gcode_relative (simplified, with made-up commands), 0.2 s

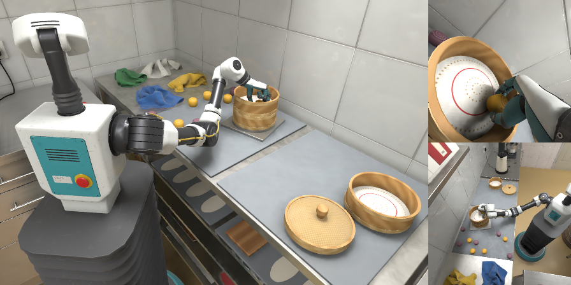R 537 -543 148, -16 -22 -96, 43 -89 14, 37, tips 15 20 124, 23 72 126, 6 72 125, -10 42 58, -22 41 53. Base. Camera -638 -423 759, 81 6 -58, 8 -100 1

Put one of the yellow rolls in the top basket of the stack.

G91 G1 X-0.4 Y0.3 Z-0.8 A0.0 B0.0 C0.0 S21.6
